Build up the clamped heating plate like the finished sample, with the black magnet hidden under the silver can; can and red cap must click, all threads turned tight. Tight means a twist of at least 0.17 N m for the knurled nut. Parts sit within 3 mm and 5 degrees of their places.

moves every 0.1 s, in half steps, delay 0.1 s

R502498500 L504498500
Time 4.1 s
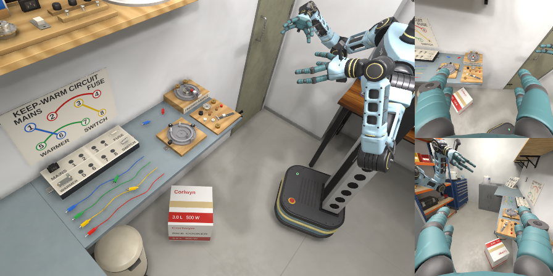C548 R619655557459514410409493541112t519434631i519566631m481566631r481434631e704692597 L601636455438546564567488573112t519566631i519434631m481434631r481566631e657677390

R504494500 L504492500
R504480500e498482500 L502478500e498480498
R504462500e498464500 L502462500e498462498
R502448500e498450500 L504448502e500448500
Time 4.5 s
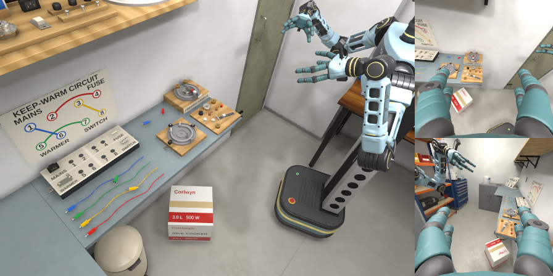C548 R619653557459514410409494541112t519434631i519566631m481566631r481434631e703690597 L601633455438546564567488573112t519566631i519434631m481434631r481566631e657674390

R504446500e500444500 L504446502e502448502
R504456502e502452498 L504456502e504456502
hold
R502488502
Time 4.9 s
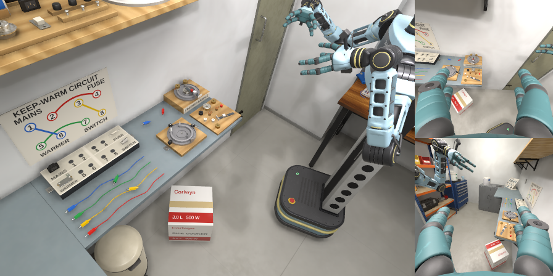C548 R619645557459514410409493541112t519434631i519566631m481566631r481434631e704682597 L601626455438546564567488573112t519566631i519434631m481434631r481566631e657667390

hold
hold
hold
hold
hold
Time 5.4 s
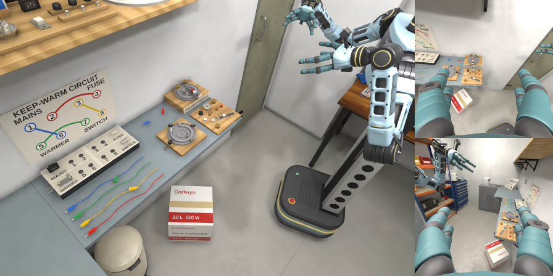C548 R619645557459514410409494541112t519434631i519566631m481566631r481434631e704682597 L601625455439546564567488573112t519566631i519434631m481434631r481566631e657667390

L504498500 B501503500
B503508500
B505513500
B507517500
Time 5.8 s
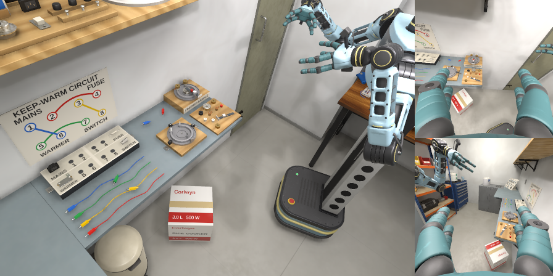C548 R618645555459513410409493541112t519434631i519566631m481566631r481434631e701682594 L600625453438546564567488573112t519566631i519434631m481434631r481566631e655666387

B509521500
B511526500
B513530501
B514534501
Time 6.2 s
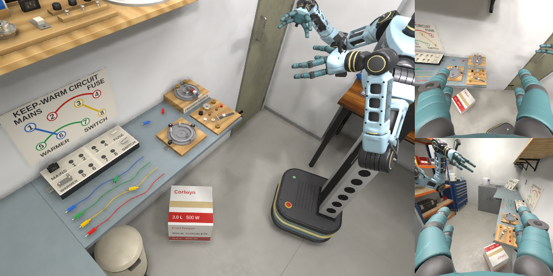C548 R609645547459513410409494541112t519434631i519566631m481566631r481434631e693682586 L591625445438546564567488573112t519566631i519434631m481434631r481566631e647666379

B516538500
B517542500
B519546500
B520549501
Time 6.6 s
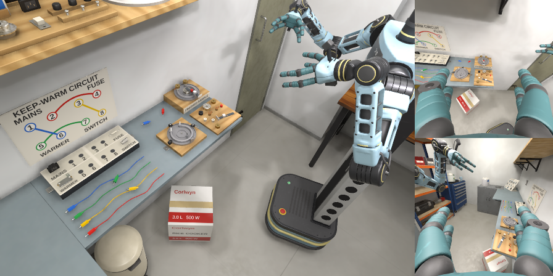C548 R595645533459514410409494541112t519434631i519566631m481566631r481434631e679682572 L578625430438546564567488573112t519566631i519434631m481434631r481566631e633667365

B522552501
B523555501
B524558500
B524560500
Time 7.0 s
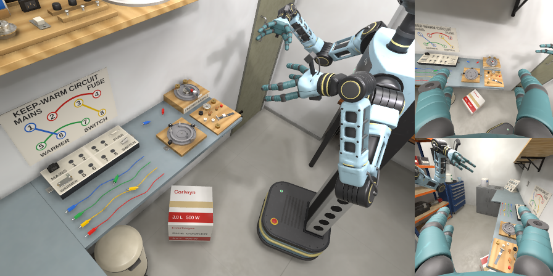C548 R577645514459514410409494540112t519434631i519566631m481566631r481434631e661682554 L560625412438546564567488574112t519566631i519434631m481434631r481566631e616666347

B525562500
B526563501
B527564501
B527566501
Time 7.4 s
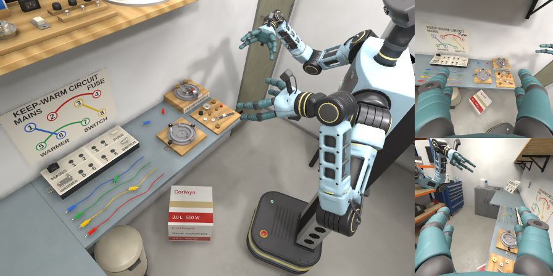C548 R557645492459514410409494540112t519434631i519566631m481566631r481434631e641682532 L539625390438546564567488574112t519566631i519434631m481434631r481566631e595667325

R502500500 B528567500
B528567500
B528566501
B527566501
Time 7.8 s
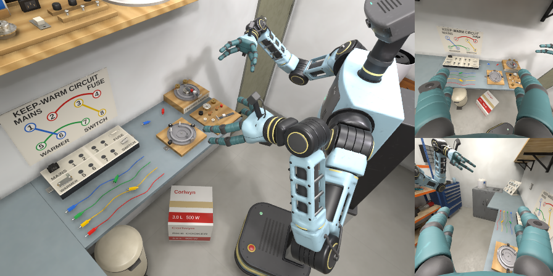C548 R534645469459514410409494540112t519434631i519566631m481566631r481434631e619682510 L517625367438546564566488574112t519566631i519434631m481434631r481566631e574667302

B527566501
B527565500
B526564500
B525562500
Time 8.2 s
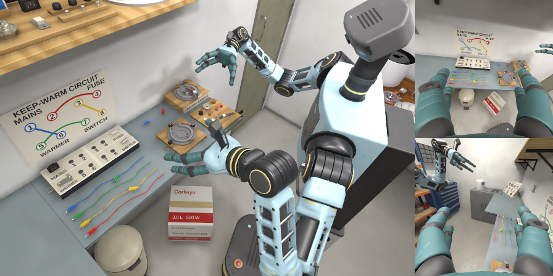C548 R513645447460514410409494540112t519434631i519566631m481566631r481434631e598682488 L496625345438546563566488574112t519566631i519434631m481434631r481566631e553667280

B525560501
B524557501
B523555501
B522553500
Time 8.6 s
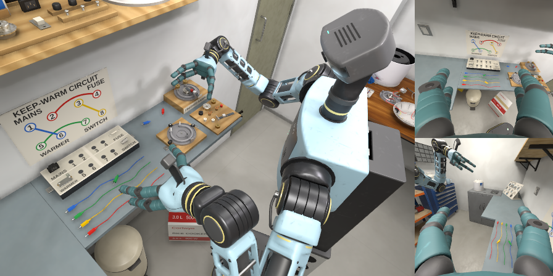C548 R494645427460514409408494540112t519434631i519566631m481566631r481434631e578682468 L477625324438546563566488574112t519566631i519434631m481434631r481566631e534667260

B520550500
B519546500
B518542501
B516538501
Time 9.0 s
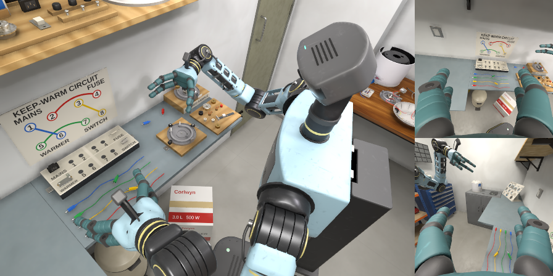C548 R479645410460514409408494540112t519434631i519566631m481566631r481434631e563682452 L462625308438546563566488574112t519566631i519434631m481434631r481566631e519667244

B514535500
B512531500
B511526500
B509521500
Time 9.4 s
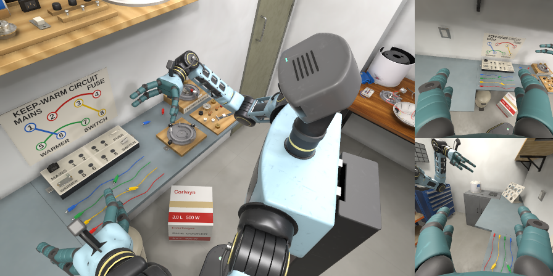C548 R469645400460514409408494540112t519434631i519566631m481566631r481434631e553682441 L452625297438546563566488574112t519566631i519434631m481434631r481566631e509667234

B507517500
B505513500
B504508500
hold
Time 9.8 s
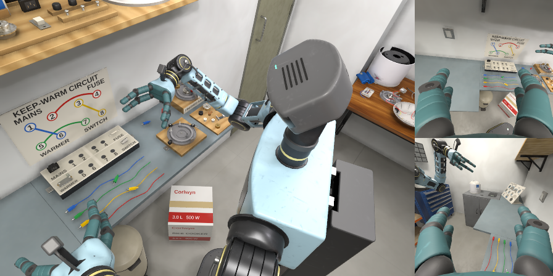C548 R464645395460514409408494540112t519434631i519566631m481566631r481434631e549682437 L448625293438546563566488574112t519566631i519434631m481434631r481566631e504666229

hold
hold
hold
hold
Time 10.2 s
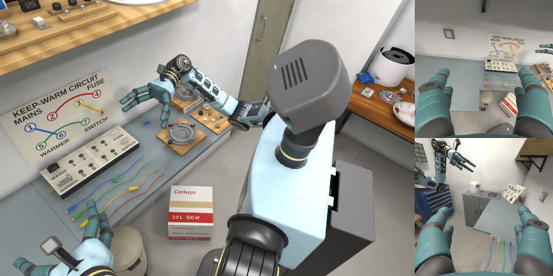C548 R465645396460514409408494540112t519434631i519566631m481566631r481434631e548682437 L448625294438546563566488574112t519566631i519434631m481434631r481566631e504667229

hold
E495501
E477502
E448505
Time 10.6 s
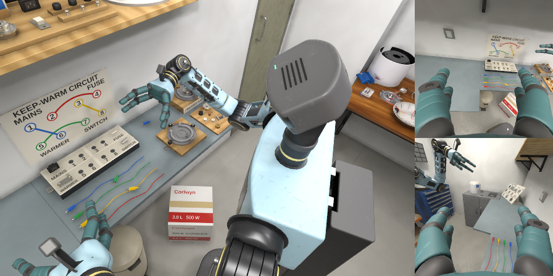C548 R464645395460514409408494540112t519434631i519566631m481566631r481434631e548682437 L448625293438546563566488574112t519566631i519434631m481434631r481566631e504667229

E416509
E386512
E364514
E350515
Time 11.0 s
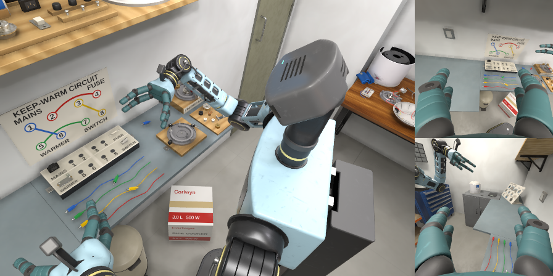C548 R464645396460514409408494540112t519434631i519566631m481566631r481434631e548682437 L448625293438546563566488574112t519566631i519434631m481434631r481566631e504667229

E346516
E352516
E368514
E393511
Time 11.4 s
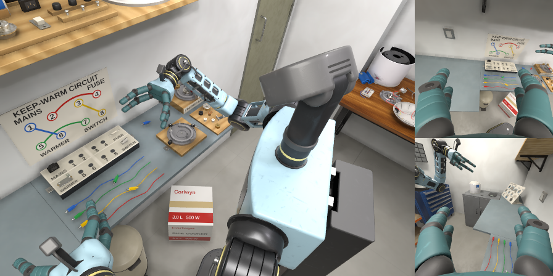C548 R464645396460514409408494540112t519434631i519566631m481566631r481434631e548682437 L448625293438546563566488574112t519566631i519434631m481434631r481566631e504667229

E426508
hold
hold
hold
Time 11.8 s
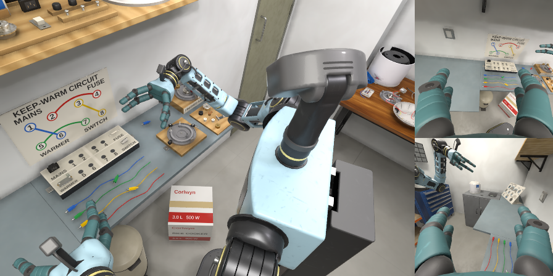C548 R464645396460514409408494540112t519434631i519566631m481566631r481434631e548682437 L448625293438546563566488574112t519566631i519434631m481434631r481566631e504667229

hold
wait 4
R502496500496502497500
R500492502489504492500
R497486506478508485500
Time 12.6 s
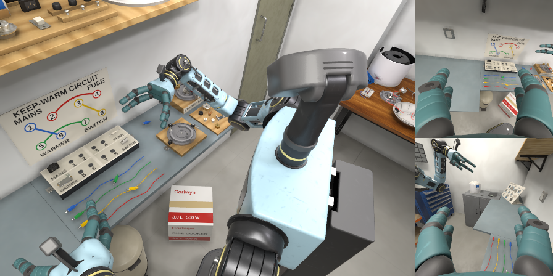C548 R464645396460513409409495540112t519434631i519566631m481566631r481434631e548682436 L448625293438546563566488574112t519566631i519434631m481434631r481566631e504667229

R493480509467510477500
R488474512454512467500
R485466520441514459500
R482462530428516451500
